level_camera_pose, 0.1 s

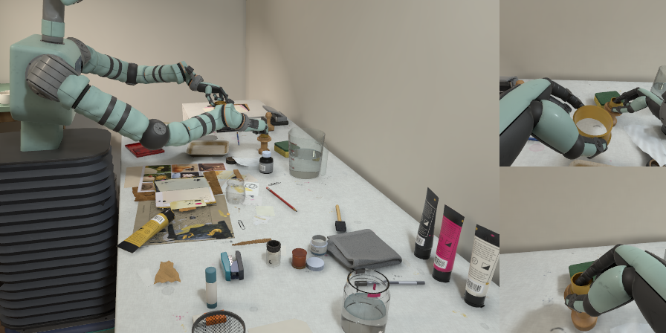R 41 492 1558, 14 64 75, 99 -5 -14, 7, tips 13 26 105, 13 54 106, 5 36 62. L -111 402 1628, 37 64 -67, -87 0 -49, 28, tips 14 -12 104, 14 -66 105, 5 -37 53. Base. Camera 575, 0 37 93, 100 0 0
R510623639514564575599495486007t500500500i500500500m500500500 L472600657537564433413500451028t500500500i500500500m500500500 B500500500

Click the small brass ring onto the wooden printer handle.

R510621639514564575599495486007 L472600657537564433413500451013t502479496i502522496
